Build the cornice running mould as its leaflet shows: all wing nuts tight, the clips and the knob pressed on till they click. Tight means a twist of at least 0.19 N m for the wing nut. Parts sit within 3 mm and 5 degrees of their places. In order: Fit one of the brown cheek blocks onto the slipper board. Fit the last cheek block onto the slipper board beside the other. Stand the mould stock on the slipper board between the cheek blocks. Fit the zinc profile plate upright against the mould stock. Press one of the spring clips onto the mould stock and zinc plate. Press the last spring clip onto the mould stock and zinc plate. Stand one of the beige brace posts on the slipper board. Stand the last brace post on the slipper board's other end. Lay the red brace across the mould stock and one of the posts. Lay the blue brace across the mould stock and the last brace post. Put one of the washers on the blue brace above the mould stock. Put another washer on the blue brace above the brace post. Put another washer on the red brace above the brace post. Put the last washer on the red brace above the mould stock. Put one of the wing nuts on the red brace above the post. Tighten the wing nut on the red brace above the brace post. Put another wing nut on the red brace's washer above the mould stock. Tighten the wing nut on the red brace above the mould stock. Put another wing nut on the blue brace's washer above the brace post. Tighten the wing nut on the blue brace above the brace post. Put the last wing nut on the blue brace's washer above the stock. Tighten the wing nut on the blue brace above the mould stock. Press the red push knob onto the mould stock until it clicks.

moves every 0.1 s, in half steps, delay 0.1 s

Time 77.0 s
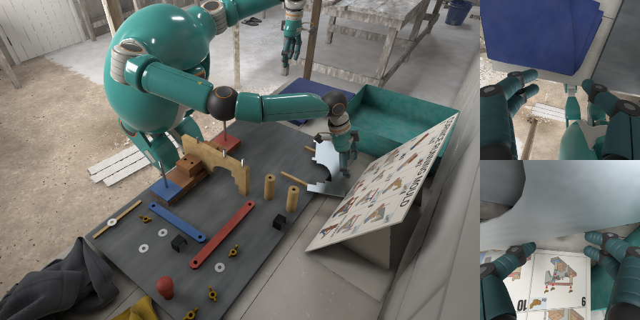C542 R582665425538592492535493593064t500459640i512540641m488540641e485610426 L544622525500600500454500411060t500539645i512462647m488462647e544580597

R477502515502500507500
R472500518504500508500
R471500522502500510500
R469500524502500510500
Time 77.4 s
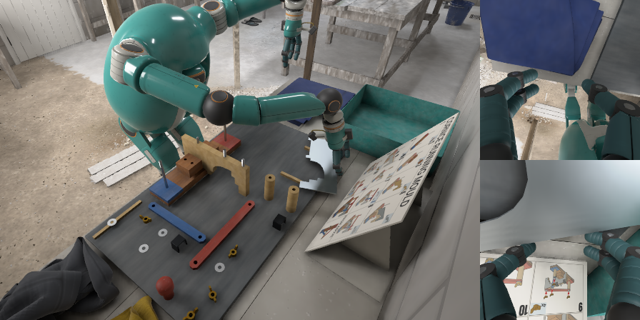C542 R576665428533594494535494593064t500459640i512540641m488540641e483611423 L544622525500600500454500411060t500539645i512462647m488462647e544580597

R468500525504500511500
R468500523504500511500
R465500526502500513500t500501500
R457502532503502515500
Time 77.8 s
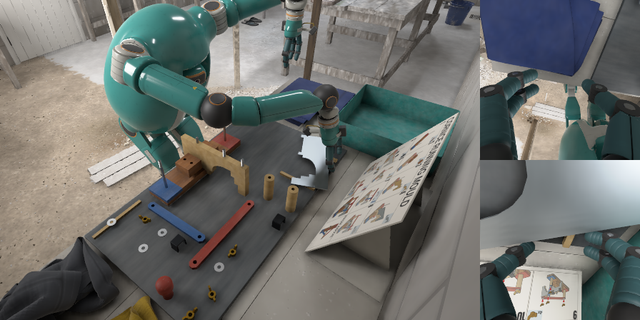C542 R571665433527596496534495594065t500457641i512540641m488540641e482611420 L545623524500600500454500411060t500539645i512462647m488462647e544580597

R453500534504504514500
R456500531504506514500t500503499
R467500524502504510500
R473502519502502507500
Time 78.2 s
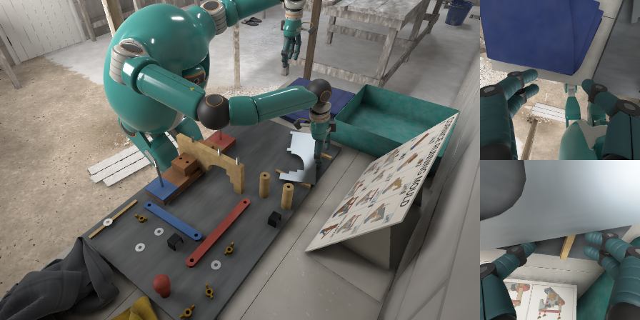C542 R562665439518598497535496594063t500459640i512540641m488540641e480611419 L544622525500600500454500411060t500539645i512462647m488462647e543580597

R473502519
R475500521500502503500
R475500521
R476500519502500501500
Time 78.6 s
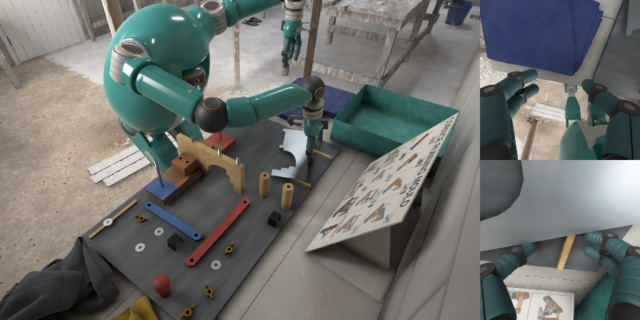C542 R556666443516599497536497593063t500460640i512540641m488540641e478612416 L544622525500600500454500411060t500539645i512462647m488462647e544580597

R475500518503500503500
R473500519t500499500
R475500521500500503500
R476500519
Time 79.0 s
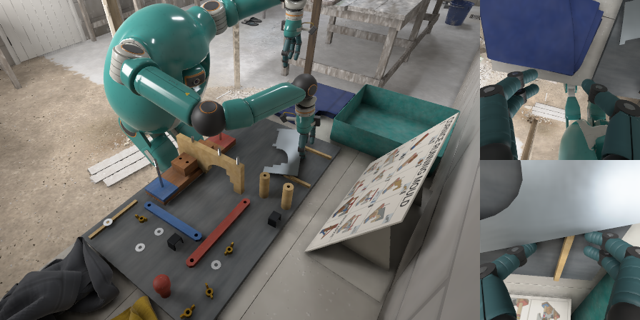C542 R551666448515599498536496593063t500459640i512540641m488540641e476613414 L544622525500600500454500411060t500539645i512462647m488462647e544580597

R484500513t500499501
hold
hold
R500482500t500501499i500498497m500498497
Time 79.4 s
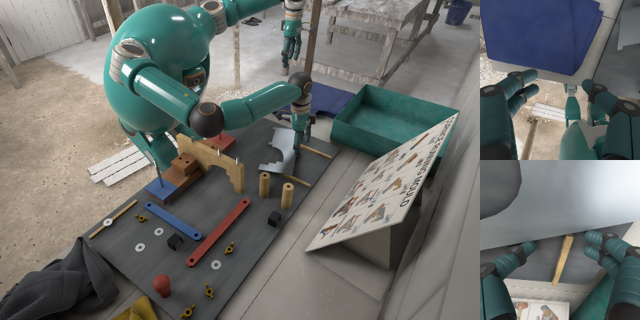C542 R549666449514599498536497593064t500459641i512540641m488540641e476613413 L544622525500600500454500411060t500539645i512462647m488462647e544580597

R498464496500492500500t500505493i500495493m500495493
R493458489497470500500
R487466484495446503500i500496493m500496493
R484476481493434505500i500497495m500497495
